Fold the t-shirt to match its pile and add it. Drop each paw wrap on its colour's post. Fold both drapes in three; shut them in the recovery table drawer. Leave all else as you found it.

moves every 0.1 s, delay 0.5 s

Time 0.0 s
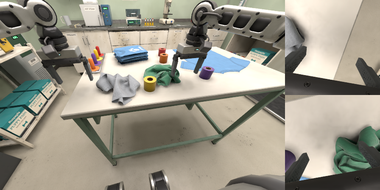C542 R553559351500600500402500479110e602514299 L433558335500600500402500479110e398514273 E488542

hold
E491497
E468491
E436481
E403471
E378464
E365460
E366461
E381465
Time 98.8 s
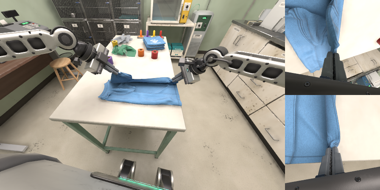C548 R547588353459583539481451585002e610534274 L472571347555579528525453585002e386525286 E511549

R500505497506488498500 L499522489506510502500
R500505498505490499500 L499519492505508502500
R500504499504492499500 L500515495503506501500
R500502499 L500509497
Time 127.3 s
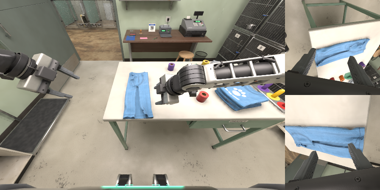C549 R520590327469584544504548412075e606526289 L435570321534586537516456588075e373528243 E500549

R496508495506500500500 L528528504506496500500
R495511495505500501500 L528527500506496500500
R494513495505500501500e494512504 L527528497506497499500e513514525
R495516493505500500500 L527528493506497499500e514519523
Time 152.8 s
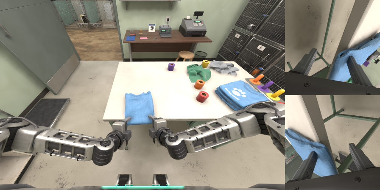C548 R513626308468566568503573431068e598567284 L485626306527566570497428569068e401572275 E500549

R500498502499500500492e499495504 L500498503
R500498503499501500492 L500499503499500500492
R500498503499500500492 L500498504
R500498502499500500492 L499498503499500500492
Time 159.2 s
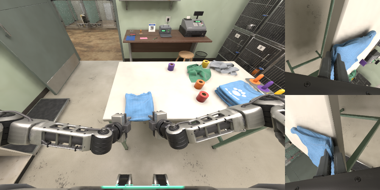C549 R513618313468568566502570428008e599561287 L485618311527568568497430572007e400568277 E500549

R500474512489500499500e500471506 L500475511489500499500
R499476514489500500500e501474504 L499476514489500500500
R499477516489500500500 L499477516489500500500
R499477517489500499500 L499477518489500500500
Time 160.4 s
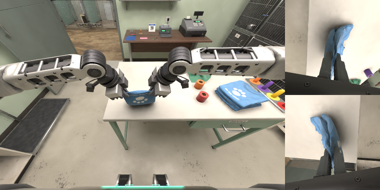C549 R512585329469592525503527404007e598530295 L485586327529592527496473596007e400541290 E500549

R500474509492500500500 L499474509492500500500
R500473502494500500500 L500473502495499500500
R500472496496500500500e495485500 L500472496497499500497
R501471491497500499500e499484498 L500471491497500500500e503484500
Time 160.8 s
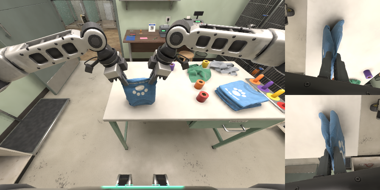C549 R512574337470595513504514401007e594525298 L484575336529595514496487599007e404536295 E500549

R501471488498500500500e500484497 L500472488497500500500
R500477488498500500500e501488497 L500477488498500500500
R501485489 L501484490
R501492494 L500492495
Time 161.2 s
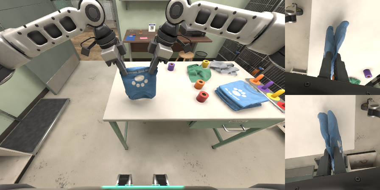C549 R512563340470595503504504400007e589521300 L484563338529595505496496600007e409530298 E500549

R501498498499500500500
R500500500 L500500500499500500500
hold
hold
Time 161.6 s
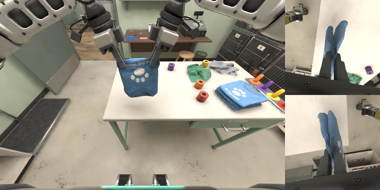C549 R512551335470595500504501400007e588514299 L484552334530595502496499600007e410524298 E500549

hold
B499500502
B500500506
B500500513
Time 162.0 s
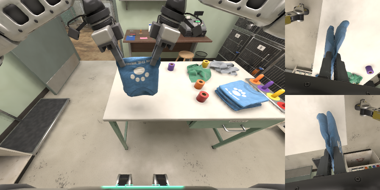C549 R512550334470596499504500400007e589514298 L484551333530595501496500600007e410523298 E500549

B500500520
R499500500 B500500527
L499500499 B500500533
B500500539
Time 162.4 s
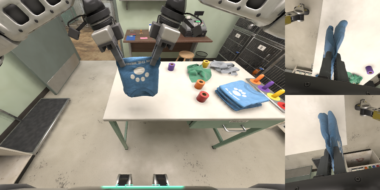C549 R512550334470595499504500400007e589514298 L484551333530595501496500600007e410523298 E500549

L499500500 B500500545
R499500500 L499500500 B500500551
B500500557
B500500562
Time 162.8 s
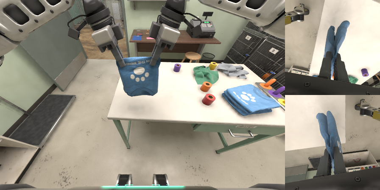C549 R512550334470595499504501400007e590514297 L484551333530595501496500600007e411523299 E500549

B500500566
B500500570
B500500574
L499500500 B500500577
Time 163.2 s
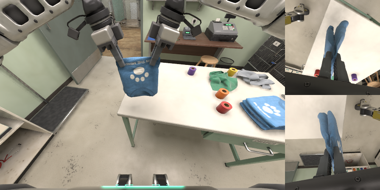C549 R512550334470595499504500400007e590514297 L484551333530595501496500600007e411523300 E500549

B500500579
B500500581
B500500582
B500500583
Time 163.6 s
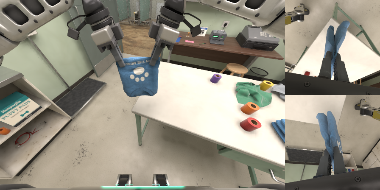C549 R512550334470596499504500400007e590514296 L484551333530595501496500600007e412524300 E500549

B500500584
L500500500500499501500 B500500584
B500500583
R500499500 B500500581
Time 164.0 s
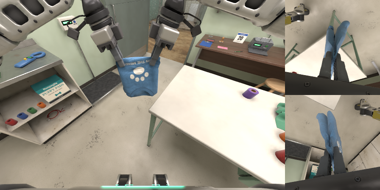C549 R512550334470596499504500400007e591514296 L484551333530595501496500600007e412524301 E500549

L500499499500500500500 B500500579
B500500577
R500500500 L500500500 B500500574
B500500570
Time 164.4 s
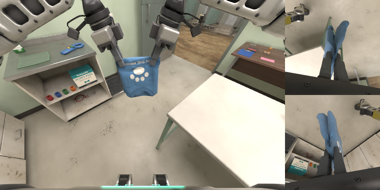C549 R512550334470596499504500400007e591514296 L484551333529596501496500600007e412523301 E500549

B500500566
B500500562
B500500557
B500500552
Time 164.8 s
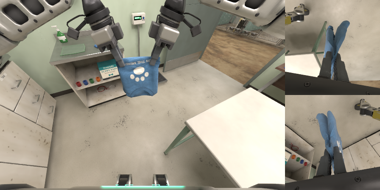C549 R511550334470596499504500400007e590514296 L484551333529596501496500600007e412523300 E500549

R501500500 B500500546
B500500540
B500500534
L501500500 B500500527
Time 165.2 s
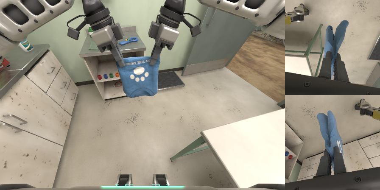C549 R511550334470596499504500400007e590514297 L484551333529596501496500600007e411523300 E500549

R501500500 B500500520
B500500514
L501500500500500500500 B500500507
R501499499 B498500502
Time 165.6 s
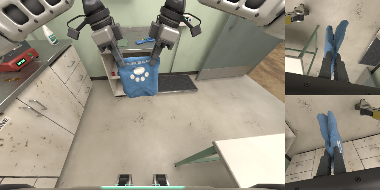C549 R512550334470596499504500400007e589514297 L484551333529596501496500600007e411523299 E500549

B493500500
B487500500
B480500500
B473500500
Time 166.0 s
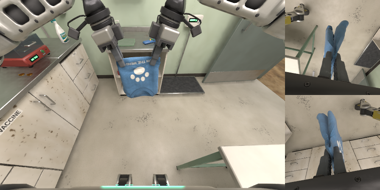C549 R512550334470596499504500400007e589514298 L484551333529596501496500600007e410523298 E500549

B466500500
B461500501
B455500501
R500500500 B450500501
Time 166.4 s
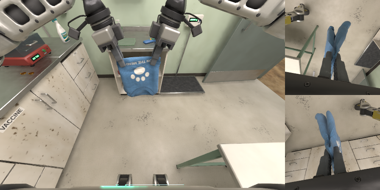C549 R512550334470595499504500400007e589514299 L484551333529596501496500600007e410523299 E500549

B446500500
B442500501
B438500501
B434500501
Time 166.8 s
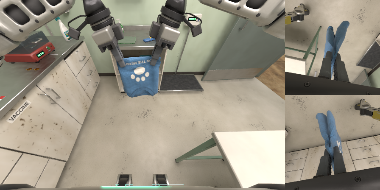C549 R512550334470595499504500400007e589514301 L484551333529596501496500600007e410523300 E500549

B432500501
B430500501
B428500501
B428500501
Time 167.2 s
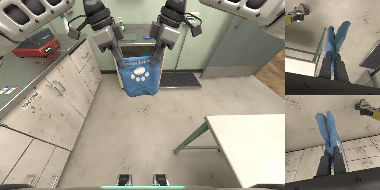C549 R512550334470595499504500400007e589514302 L484551333529596501496500600007e410523301 E500549

B428500501
B428500500
B429500500
B431500501
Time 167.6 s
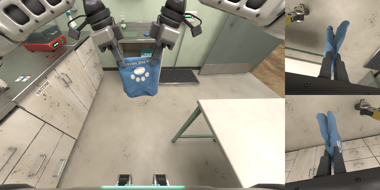C549 R512550334470595499504500400007e589514302 L484551333529596501496500600007e410523302 E500549

B434500501
B437500501
B441500501
B445500501
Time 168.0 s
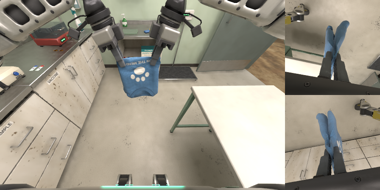C549 R512550334470595499504500400007e589514302 L484551333529596501496500600007e410523302 E500549

B449500501
B454500500
B459500500
L500500501 B465500501
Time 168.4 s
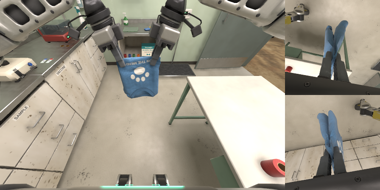C549 R512550334470595499504500400007e589514302 L484551333529596501496500600007e410523301 E500549

B472500501
B479500500
B485500500
B491500500
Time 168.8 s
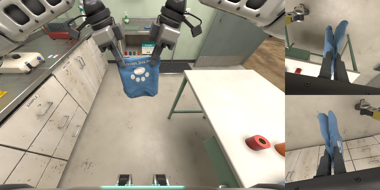C548 R512550334470595499504500400007e589514301 L484551333529596501496500600007e410523300 E500549

B497500499
B500500493
B500500484
B500500474
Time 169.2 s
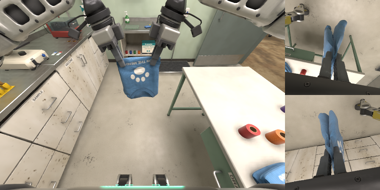C548 R512550334470595499504500400007e589514299 L484551333529596501496500600007e410523299 E500549

B500500464
R501500500 L501500500 B500500456
B500500448
B500500441
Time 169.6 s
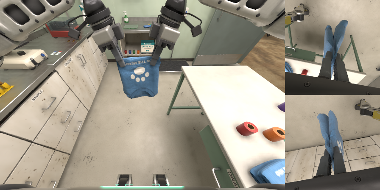C549 R512550334470596499504500400007e588514299 L485551333529596501496500600007e410523297 E500549

B499500434
R501500500 B499500429
B500500425
L501500500500501500500 B501500423
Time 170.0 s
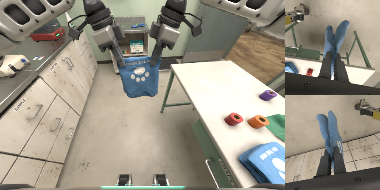C549 R512550334470596499504500400007e587514300 L485551333529596501496500600007e409523296 E500549

B500500421
R500499500500501500500 B500500420
R501499499 B500500420
B500500421
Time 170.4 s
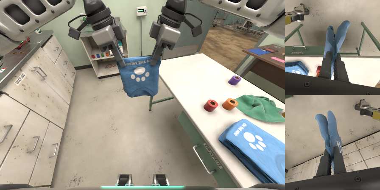C549 R512550334470595499504500400007e587514301 L485551333529596501496500600007e408523296 E500549

B500500424
B500500429
B500500434
R499500500 B500500440
